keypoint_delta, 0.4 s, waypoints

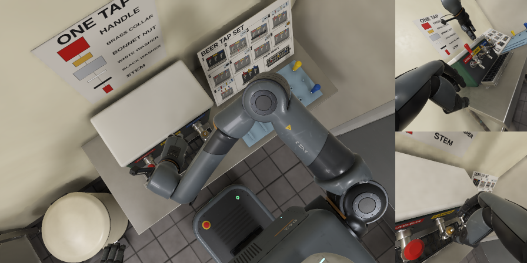R -78 1030 137, -1 100 0, 29 0 96, 34, tips 17 22 123, 26 72 124, 6 72 124, -13 40 66. L -259 1130 -200, 6 84 53, -6 54 -84, 22, tips 17 -27 123, 25 -66 124, 6 -66 125, -14 -66 121. Base. Camera 2107, 0 98 19, 100 0 0

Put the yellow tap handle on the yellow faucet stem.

R620528589513501503489500498t500500500i500500500m500500500r500500500 L500500499499502497500498505t500501500i500500500m500500500r500500500 B500500500
